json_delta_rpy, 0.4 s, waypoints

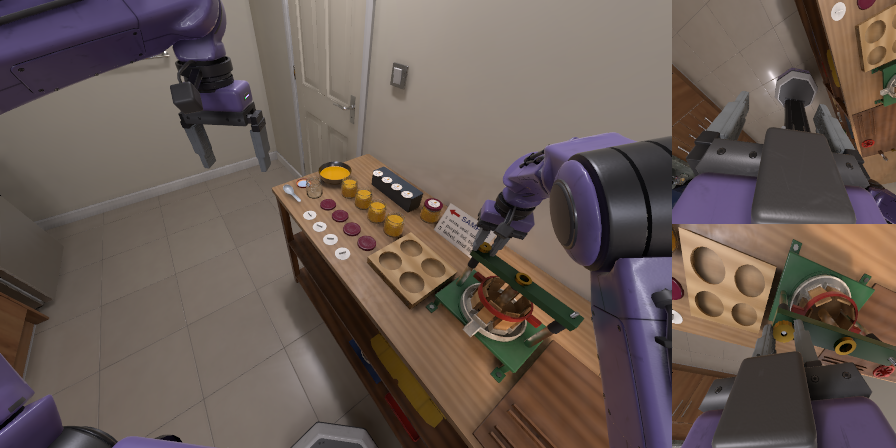R 560 -323 234, 0 0 -100, -34 -94 0, 29. L 494 229 482, 0 0 -100, 0 -100 0, 94. Base. Camera 131 10 709, 70 8 -71, 11 -99 0

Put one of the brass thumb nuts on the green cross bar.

{"right": {"position": {"x": 1.7, "y": 1.2, "z": -1.2}, "rotation": {"roll": -0.4, "pitch": -0.5, "yaw": -63.1}, "grip": 0.26}, "left": {"position": {"x": -0.2, "y": -0.8, "z": 0.3}}, "base": {"forward": -0.1, "left": 0.0, "turn_left": 0.0}}
